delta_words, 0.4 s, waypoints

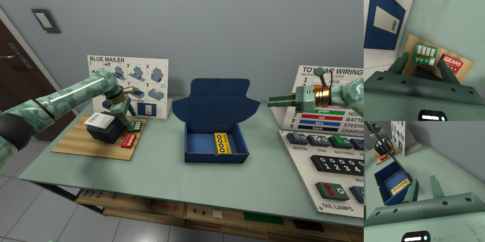R 359 329 430, -73 49 47, 54 1 84, 31. L -240 456 451, 21 98 0, 5 -1 -100, 77. Base. Head 8 46. Camera 1319, 0 72 70, 100 0 0

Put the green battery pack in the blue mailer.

R right 0 L right 3 down 34 tipaway 0 B500500500
